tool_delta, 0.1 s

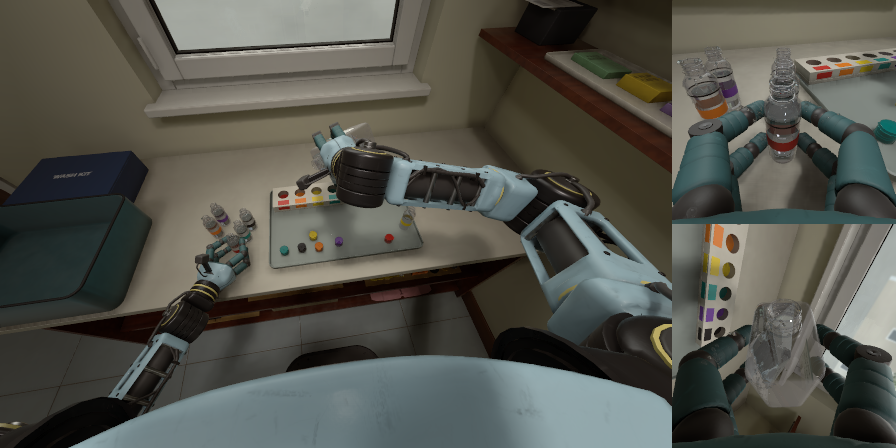R -6 324 401, -19 51 84, -40 -82 41, 50, tips 19 -33 131, 19 33 131, -19 33 131, -19 -33 131. L -282 560 302, 16 24 96, 99 1 -17, 25, tips 18 19 130, 19 -22 130, -19 -22 131, -19 20 131. Base. Head -8 56. Camera 604, 0 83 56, 100 0 0

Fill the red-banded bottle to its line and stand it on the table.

R500500500500500500485t500519496i500473492m500472492r500528492 L500500500500500500485t500484494i500524490m500526489r500474489 B500500500
